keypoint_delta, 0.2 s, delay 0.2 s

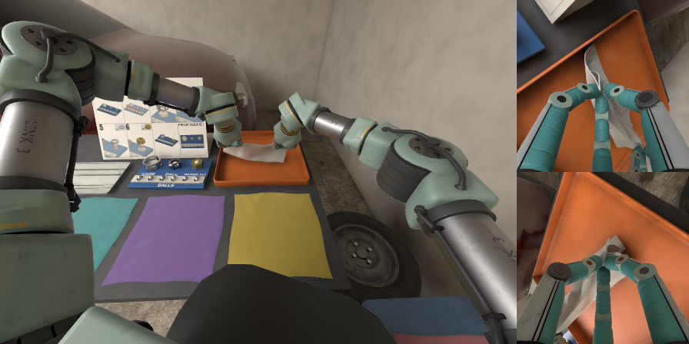R 91 404 601, -2 81 59, 3 59 -81, 4, tips 0 -9 147, 8 6 147, -9 6 148. L -99 389 593, -2 80 60, -3 -60 80, 4, tips 0 10 147, 8 -7 147, -8 -6 148. Base. Head 18 42. Camera 483, 0 67 74, 100 0 0

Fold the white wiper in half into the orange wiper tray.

R506505489501515481501507487t500503498i499498499m501498499 L507509489500515480500507486t500496498i499502499m501502499 B500500500
